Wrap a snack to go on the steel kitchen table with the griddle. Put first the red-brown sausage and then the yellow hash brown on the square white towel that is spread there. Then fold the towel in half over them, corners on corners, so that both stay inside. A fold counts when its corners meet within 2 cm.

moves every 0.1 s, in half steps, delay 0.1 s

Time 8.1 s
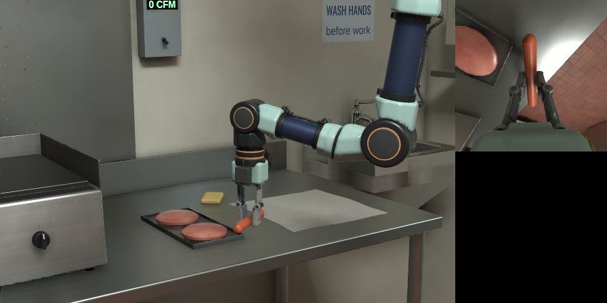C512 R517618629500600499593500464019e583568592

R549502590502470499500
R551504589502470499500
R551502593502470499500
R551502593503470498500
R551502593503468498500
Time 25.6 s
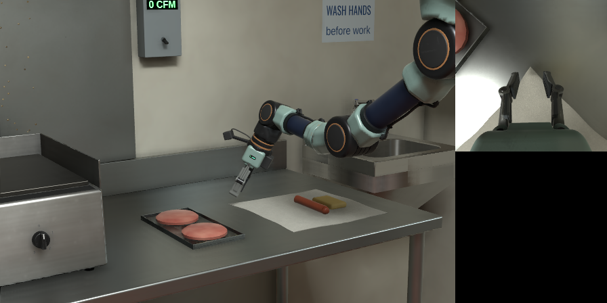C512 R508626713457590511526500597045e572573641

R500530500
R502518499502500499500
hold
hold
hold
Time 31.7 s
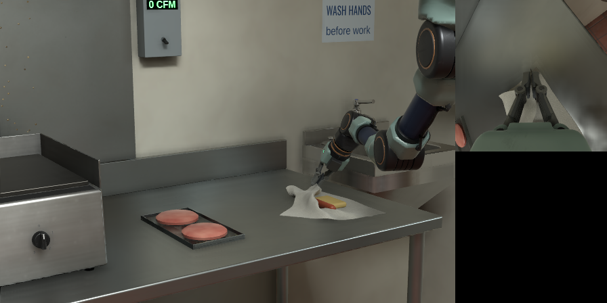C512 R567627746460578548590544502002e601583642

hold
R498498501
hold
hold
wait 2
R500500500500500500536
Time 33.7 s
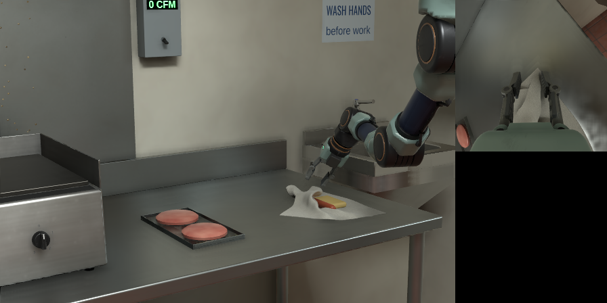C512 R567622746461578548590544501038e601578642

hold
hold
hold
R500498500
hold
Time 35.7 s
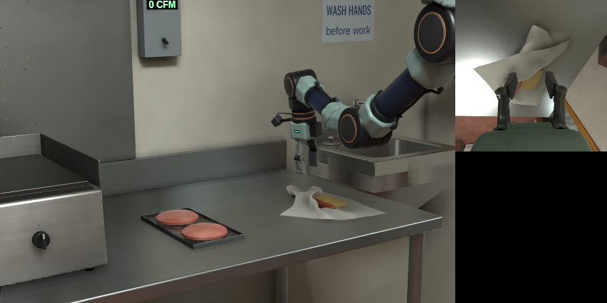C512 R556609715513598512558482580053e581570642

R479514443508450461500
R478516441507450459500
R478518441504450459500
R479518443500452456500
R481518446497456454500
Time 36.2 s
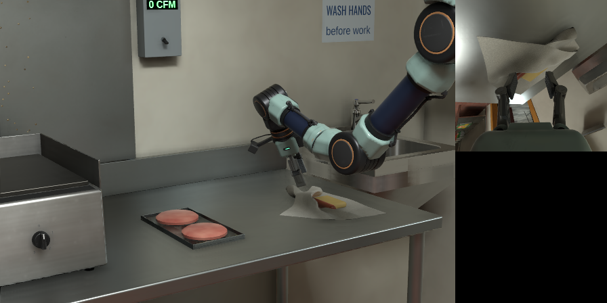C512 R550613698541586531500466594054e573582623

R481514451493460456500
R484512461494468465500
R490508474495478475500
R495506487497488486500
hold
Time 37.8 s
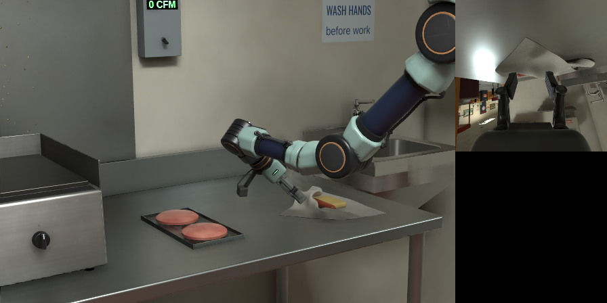C512 R546623690566569529465493594053e562577622

R500534500492500493500
R499528498497500499500
R499518498
hold
hold
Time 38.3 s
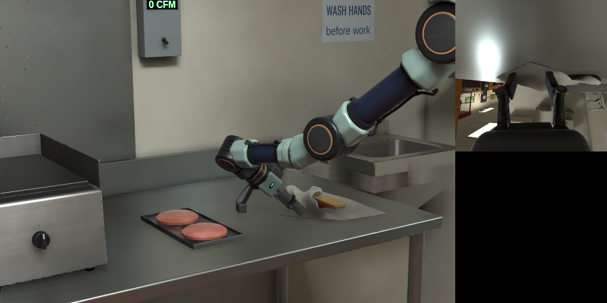C512 R545630690570567526465500594053e559572624

hold
hold
R501502502
hold
R500502500
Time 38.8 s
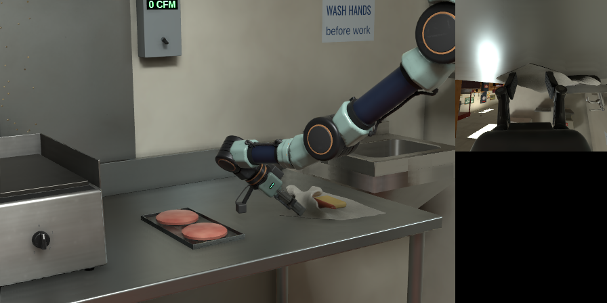C512 R545630690570567526465499594053e559572624

hold
R500502500
R500504500
hold
R500500500
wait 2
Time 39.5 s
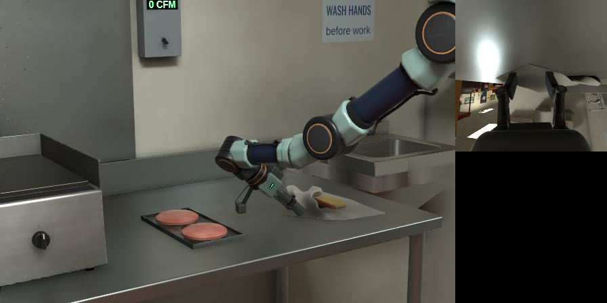C512 R545631690570567526465500594053e559572625

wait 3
R502500499500500500489
R504500500500500500490
R505502501500500500479
R505502501500500500490
R505502501500500500490
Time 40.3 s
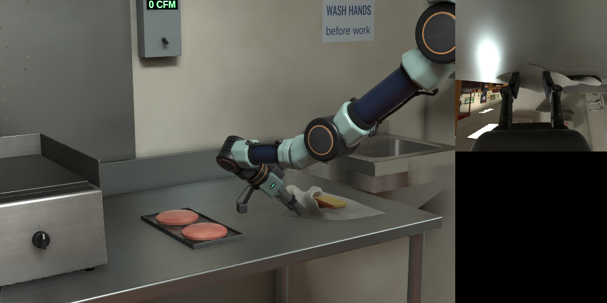C512 R546630690570567526465500594039e560572624

R505504501500500500490
R505504501500500500490
R505504501500500500490
R507504501500500500490
R507506501500500500490
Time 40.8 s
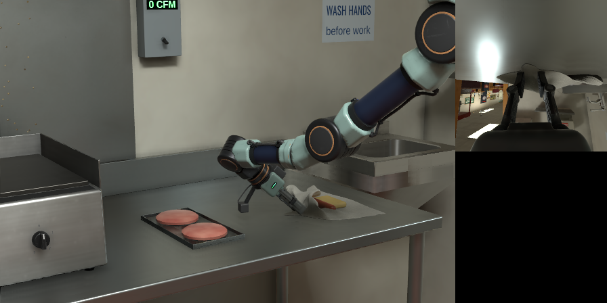C512 R547630691570567526465499594021e560573624

R506506499500500500492
R506504499498500501492
R504504500498500501495
hold
hold
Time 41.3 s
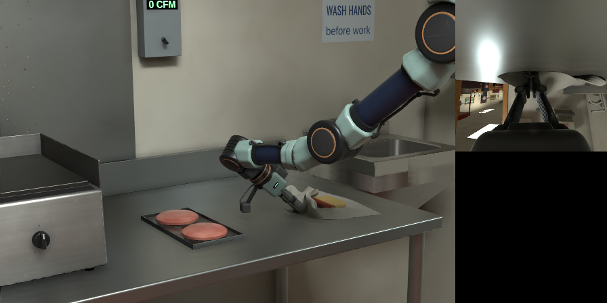C512 R548631691570567526466500594002e561574624

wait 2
R508488502500494512500
R518470503499488523500
R529456502498484533500
R531446505498480540500
R540444505500480544500
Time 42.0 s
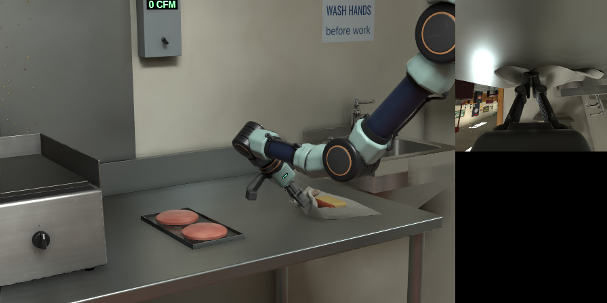C512 R552623691552580531458493590002e575587617

R545448506500480544500
R552454510498478545500
R557460511498478545500
R563466510498480545500
R564470512498480545500
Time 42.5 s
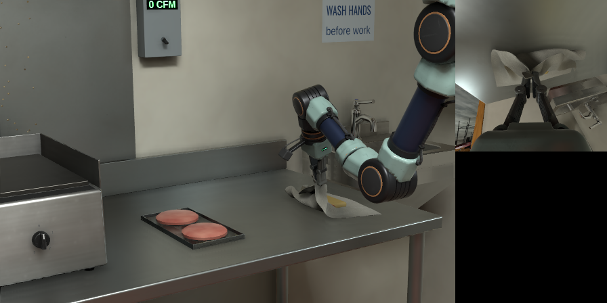C512 R566610693506593536448472581002e594595613

R565480513498480545500
R565488513498480545500
R564500512498480545500
R562510511498480545500
R560518512498480545500
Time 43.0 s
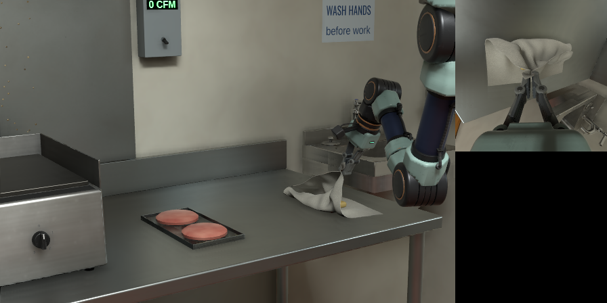C512 R583607696460586531450451571002e610597613

R557524511499480547500
R552528510499480547500
R546534508499482542500
R535538510499484539500
R527540507498484538500
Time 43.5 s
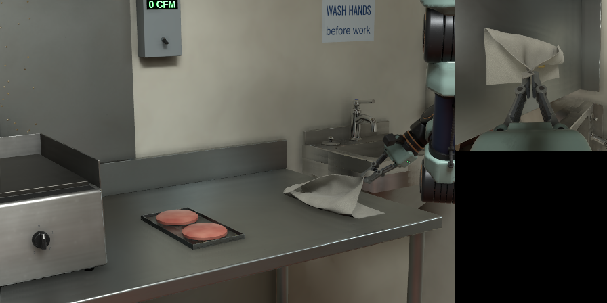C512 R597615699423561519462433563002e621594617

R522544506499484535500
R517544506500486532500
R514540504498488529500
R513532502498490522500
R507518501
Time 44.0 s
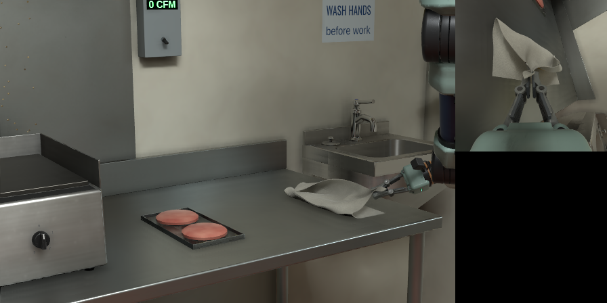C512 R603626700406533507477423559002e631584630

R502506499498500501500
hold
hold
hold
hold
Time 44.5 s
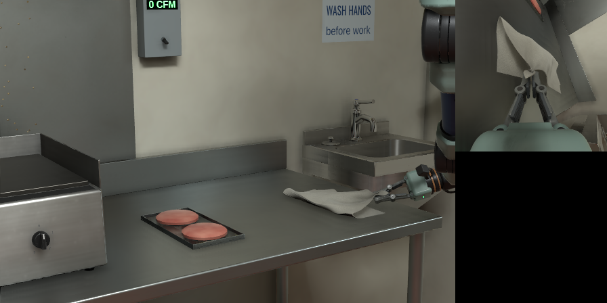C512 R603627700405531505478423560002e631583631

hold
R500500500500500500517
hold
hold
hold
R503498501
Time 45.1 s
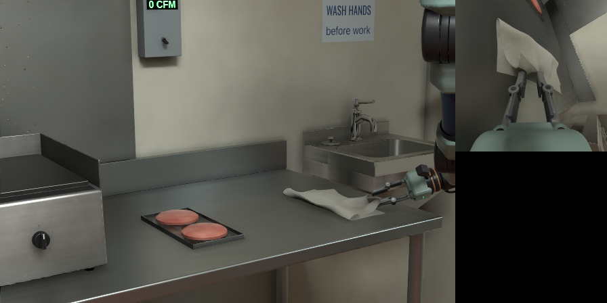C512 R603627700405531505478423560020e631583631

R515486498
R530472499499500498538
R534456499496504489500
R530444499494508478500
R513444499494512465500
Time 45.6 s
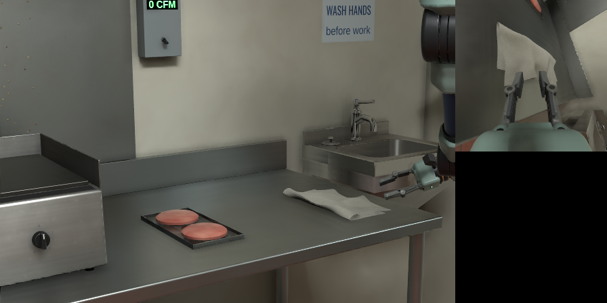C512 R609620700407537507475425562036e632584629

R497448502496516456500
R482454505498520453500
R477462508502522451538
R470466512503524452500
R462472515501526453500
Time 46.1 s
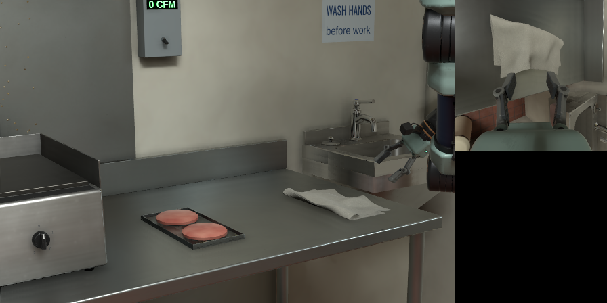C512 R607607702435573521458442570062e624591621

R454478520499530454500
R446484526499532457500
R441488529498534460500
R440488527499534462500
R449488520501530469500
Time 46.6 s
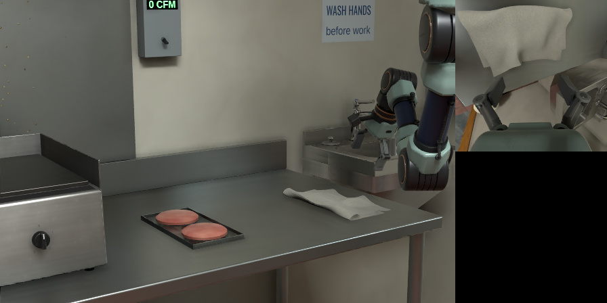C512 R591602709482593533462462585095e606590626

R464492514501522481500
R482496508501512490500
hold
hold
hold
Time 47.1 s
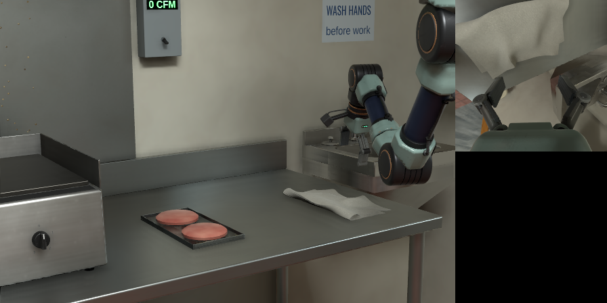C512 R587600711495593535468465588095e601588628

hold
R495508507499512505460
R490514515497526511460
R485516522497538518460
R481518527497548523460
R479520528497552523460
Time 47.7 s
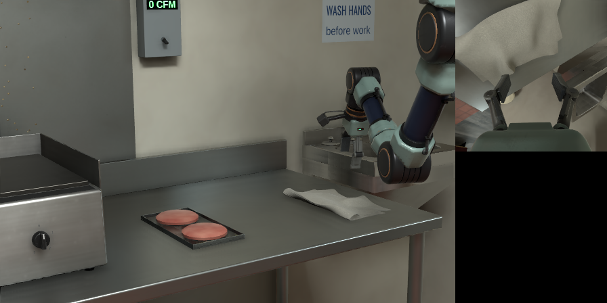C512 R585603714493594535487465593071e600587629

R479520528497552523460
R479522528498552524460
R480522530499552523473
R478520531497552523500
R479520528497552523500
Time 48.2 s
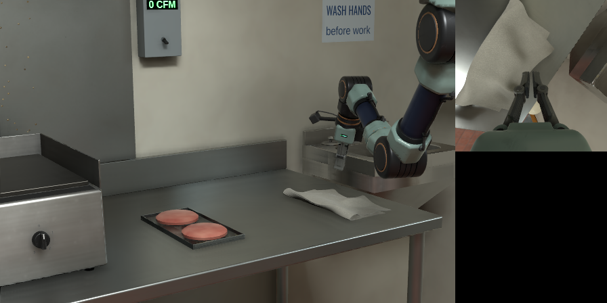C512 R579610723490593536545472585000e598584633

R479520528498552524500
R479520528498552524500
R480520530499552523500
R479522528498550522500
R478528526498548522500
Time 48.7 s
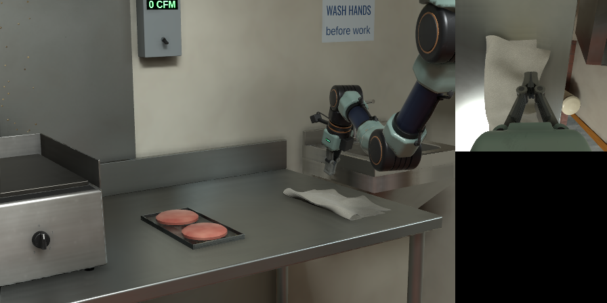C512 R574615730489592538582486556000e596582636

R479532524499540519500
R483540514499528514500
R485544506499516507500
R487546501
R487538498
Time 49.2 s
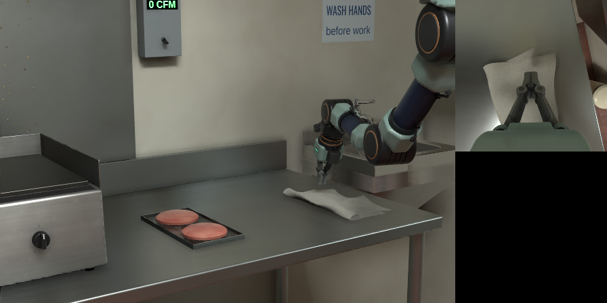C512 R568626735489591540596500526000e594579638

R495522499
R497506499
R489500497
R479500496
R475500493
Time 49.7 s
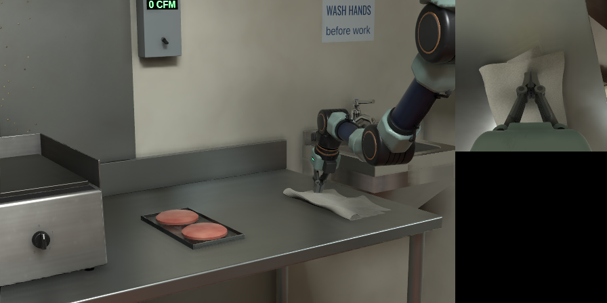C512 R566630735489591541596500527000e593579637

R474500494
R474500494
R475500496
R475500496
R474500494
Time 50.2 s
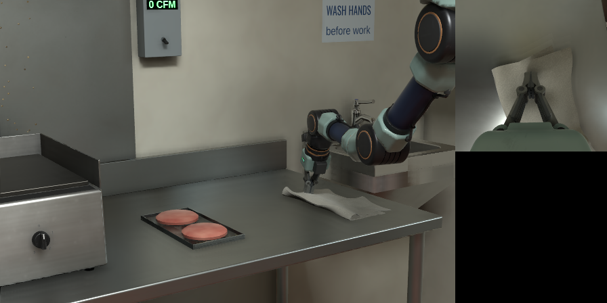C512 R559630733489591541596500527000e590579637

R475498496
R475498496
R475500496
R481500495
R489500497
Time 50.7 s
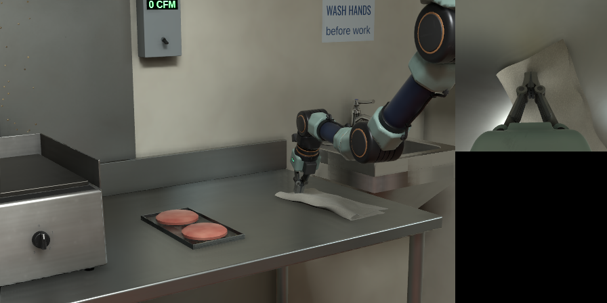C512 R551630732489591541596500527000e586577637

hold
hold
hold
R500478500
R501456497500502500500
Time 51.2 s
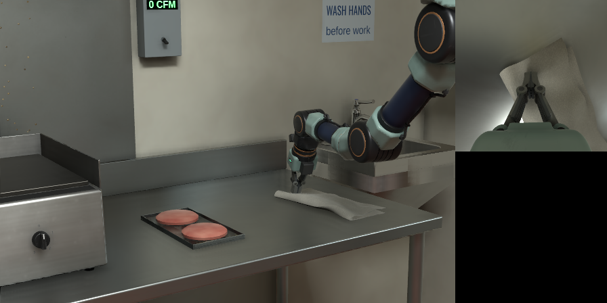C512 R551628732489591541596500527000e586577637

R509444488498508501500
R524444473494516501500
R545460449489528501500
R559482430485538502500
R568492417480544502500
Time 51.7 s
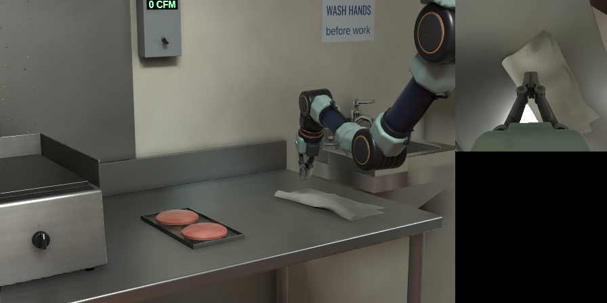C512 R557616723494592538599503511000e588581634

R569494419480544502500
R569494419483544503500
R568494417489544504500
R565492424500542509500
R561492429510540513500
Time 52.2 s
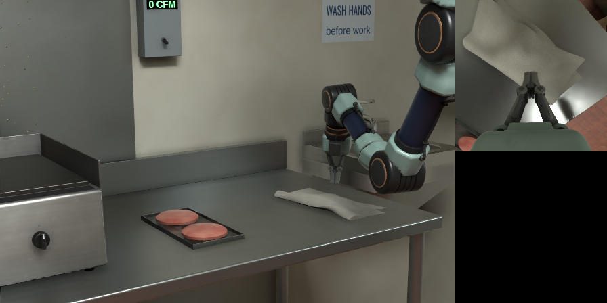C512 R577614699502596529594509466000e597594617

R548496443510532510500
R532498463507522508500
R515498482
R506500494
hold
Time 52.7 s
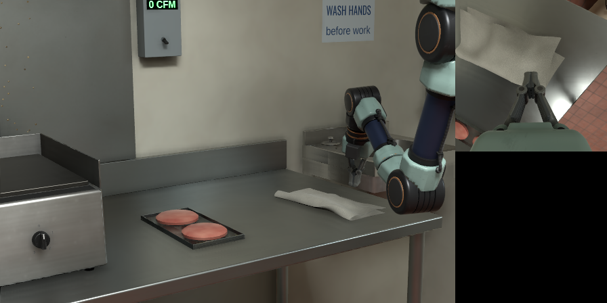C512 R585613690501594534586517452000e601599607

hold
hold
R512510514495500499500
R524522526489500497500
R528534533483500494500
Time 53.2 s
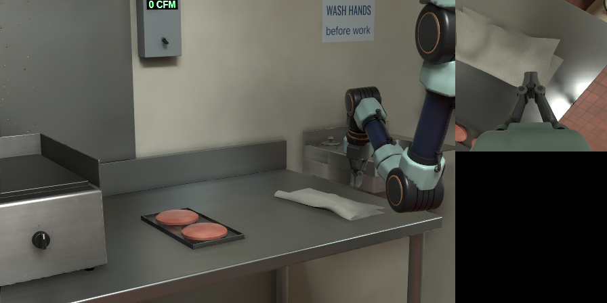C512 R587615693502595530586514451000e602597610

R525544527480500493500
R515546514481500495500
R506548499481498495500
R498542492
R496534493497500499500
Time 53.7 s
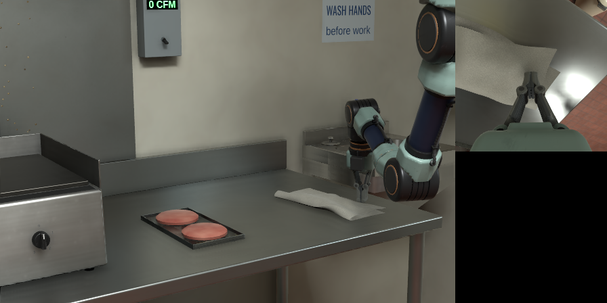C512 R591627696506599514587501451000e602595617

R497520495
R498506497
R495500491
R493500483
R491500480
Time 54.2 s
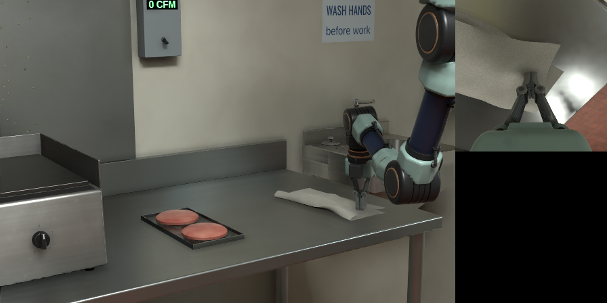C512 R590630693506599514587501450000e601596614

R489500481
R489500481
R489500481
R490500478
R491500480
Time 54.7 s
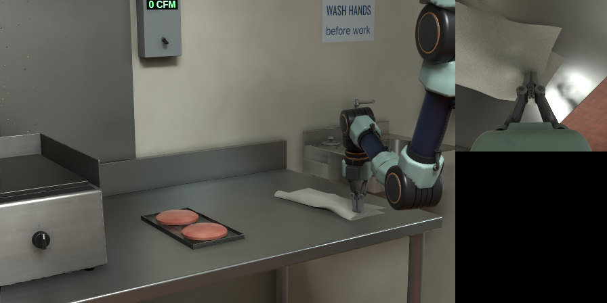C512 R587630687506599514587501450000e601598609

R490500483500500500500
R491500484
hold
hold
hold
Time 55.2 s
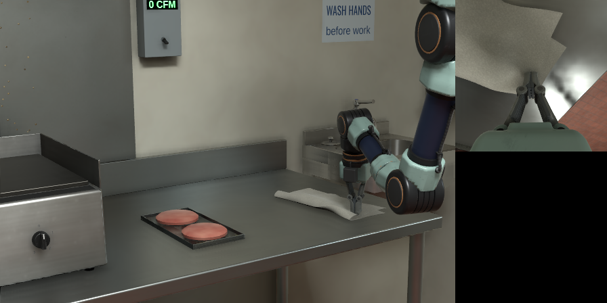C512 R585630684507599514587501450000e601599607

R500500500
R500498500503500501500
R500480500508500502500
R498460501516500504540
R496444509521504509540
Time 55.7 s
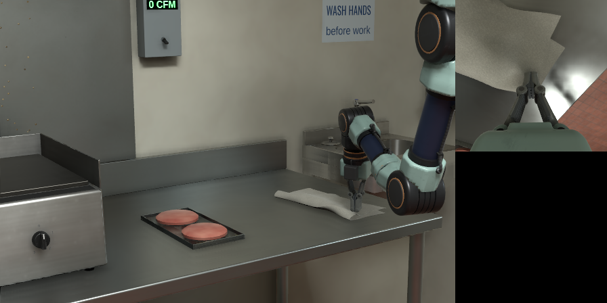C512 R585627684505598519587505450000e601599606

R492436518522510510540
R482434540517520513540
R472436560513528518540
R468438573508532523540
R467442572504534523540
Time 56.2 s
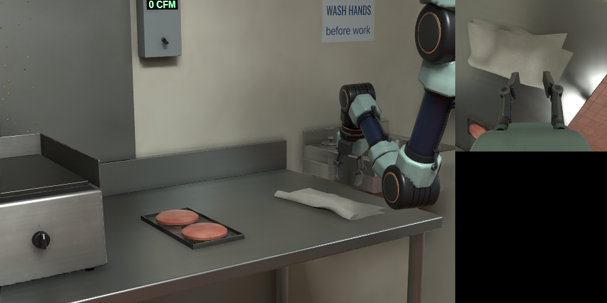C512 R579608697497594535573526436059e599595615

R469442571501534522537
R470446565500530521500
R478460550500522516500
R486474531499514510500
R493486516
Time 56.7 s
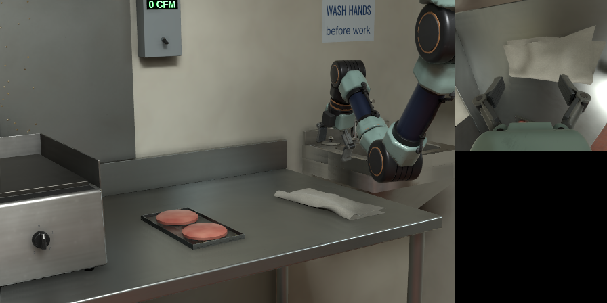C512 R573596712491593536550536421096e595585630

R499496505501502502500
hold
hold
hold
R506508494501488495460
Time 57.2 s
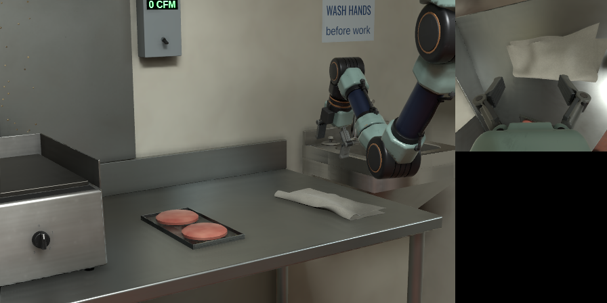C512 R572596713490593536549536421096e595585631

R512518489503474489460
R518526483505464485460
R520530479506456483460
R522532478508452482460
R522534478509450479460
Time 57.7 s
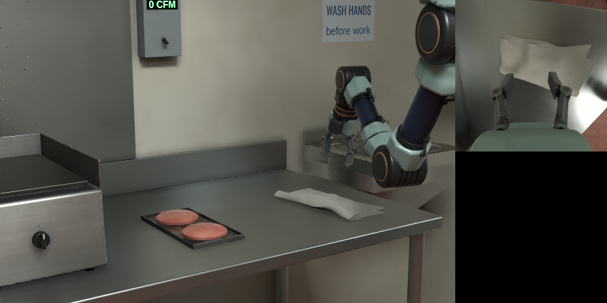C512 R577602708490592538578531445049e598590624

R522534478509452479460
R522532478507452480465
R522534478507452480500
R522532478507452480500
R522534478507452480500
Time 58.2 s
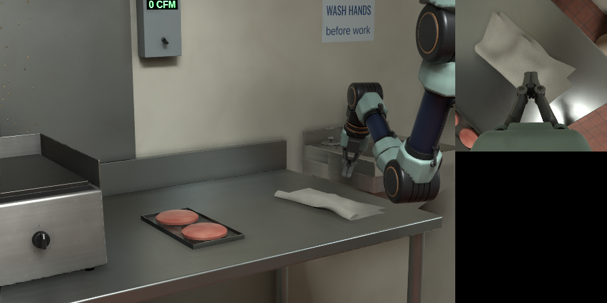C512 R582611702490591539597517484000e601595615

R522536478507452480500
R518540478506456483500
R514544480505464485500
R506544483504478491500
R499544487502490496500
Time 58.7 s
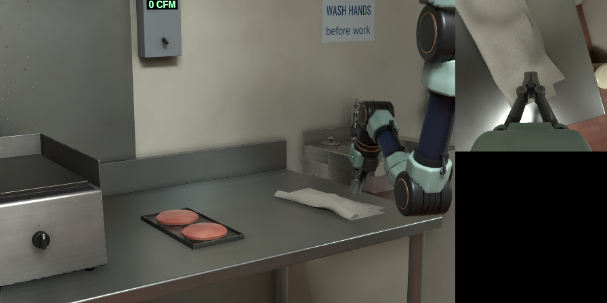C512 R587623696489591540597501525000e605600603

R496542489
R495534491
R497518495
R499506498
R495500491
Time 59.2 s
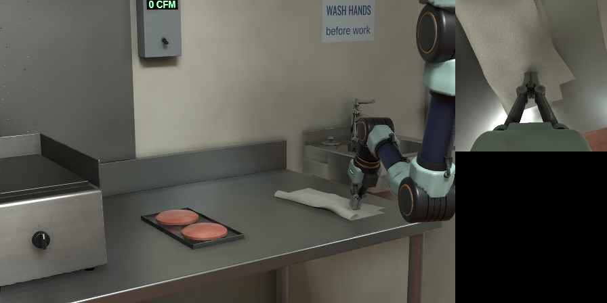C512 R586630694488591541596500527000e606601599

R488500484
R485500478
R485500478
R487500477
R487500477
